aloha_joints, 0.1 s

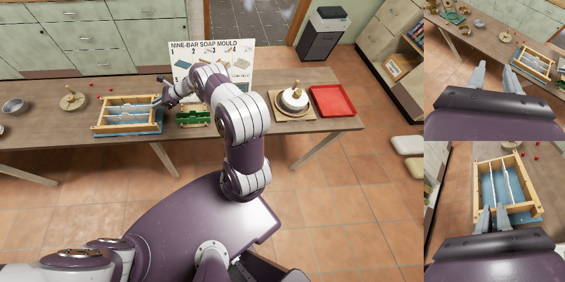R joints 10 27 65 47 -100 -53 -129, 584 -107 129, 43 72 -55, 86 -51 0, 16. L joints 50 -14 34 100 -110 -46 -102, 437 404 390, 82 -6 -57, -9 -100 -1, 39. Torso joints 710. Base. Camera -4 -35 766, 39 -26 -88, -56 -83 0
[0.874, -0.250, 0.601, 1.749, -1.921, -0.797, -1.775, 0.42, 0.180, 0.475, 1.130, 0.818, -1.748, -0.918, -2.258, 0.17, 0.710, 0.000, 0.000, 0.000]

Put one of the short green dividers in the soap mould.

[0.874, -0.251, 0.601, 1.750, -1.920, -0.795, -1.775, 0.42, 0.319, 0.427, 1.173, 0.869, -1.819, -1.001, -2.336, 0.20, 0.710, 0.000, 0.000, 0.000]
